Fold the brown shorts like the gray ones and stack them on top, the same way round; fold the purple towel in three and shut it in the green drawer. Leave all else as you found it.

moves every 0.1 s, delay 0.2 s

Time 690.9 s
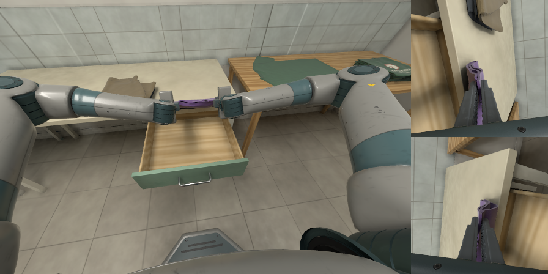C548 R516603408489548587506587452008e605549338 L457603401489548587494413548008e386547320 E492548

R500489496494500499500 L500489496494499499500
R500490495493500499500 L500490495493499500500
R501490495493500499500 L500490495493499500500
R501490494493500499500 L501490494493500499500
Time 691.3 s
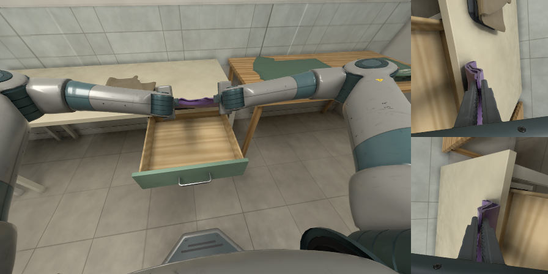C548 R516600407489554583507584446007e605544337 L458601400489554583493416554008e386543319 E492548

R500490492493500499500 L500490491493500499500
R499489490493500499500 L499490489493500499500
R499490487492500499500 L499490487492500499500
R498491485492500498500 L499490486492500499500
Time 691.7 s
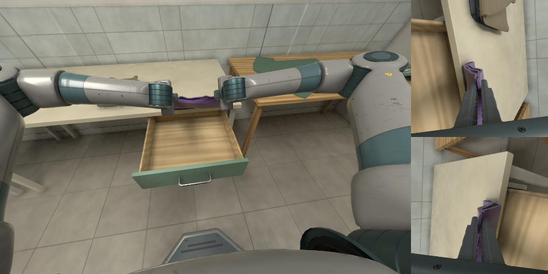C548 R516597405490561578508579439007e605540337 L458597397489561578492421561008e386539319 E492548

R498492485492500498500 L498492485492500498500
R497494485492500498500 L497494485492500499500
R496497486493500499500 L496498486493500499500
R495501487494500499500 L495501487493500499500
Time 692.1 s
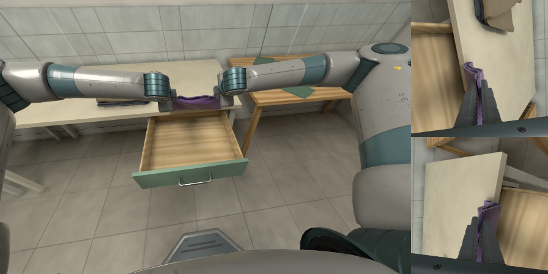C548 R516595401491567573509574433007e604536337 L457595394490567574491426566008e384536317 E492548

R493507487494500499500 L493507487494500499500
R492512488495500499500 L491511487495500499500e493502495
R491516488495501499500e487503506 L490516488495500499500
R491518489496500499500e487506506 L490518489496500499500
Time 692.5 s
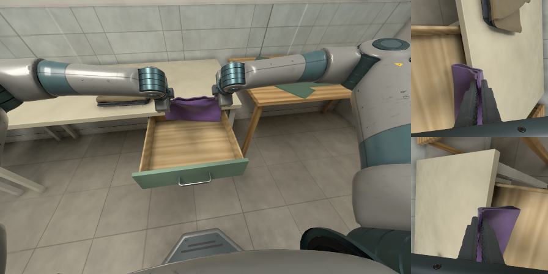C548 R513597397491572568510569428007e602535337 L455597389491572569491431571008e382535316 E492548

R491518491496500500500e487507506 L492518491496500499500
R492518494496500500500e491507505 L492519493496500499500
R493517496496500500500 L493518496496500500500
R494516497 L494517497
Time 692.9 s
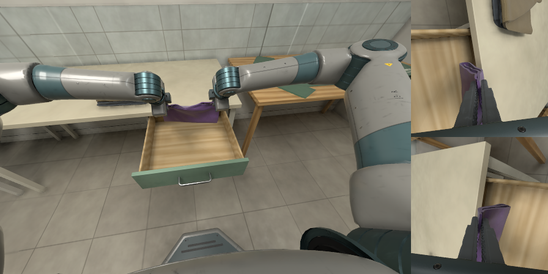C548 R511602395492575566510566426007e599536339 L452602387491575566490433574008e379537314 E492548

R494516498498500500500 L495515498497500500500
R495515498498500500500 L495515498
R496515499 L495515499
R496514499 L496515499498500499500
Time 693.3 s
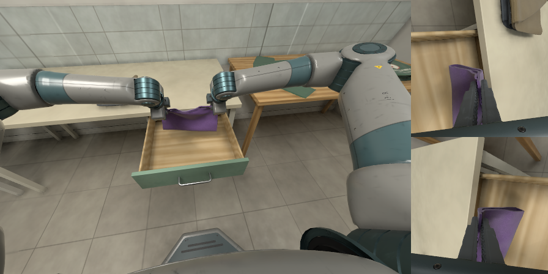C548 R509608394492577563510564424007e597538340 L450607387491577564490436576008e378539314 E492548

R497514500499500499500 L496513500
R497513500498500499500 L496512501
R497512501 L497512501499500500500
R497511501 L497512501499500500500
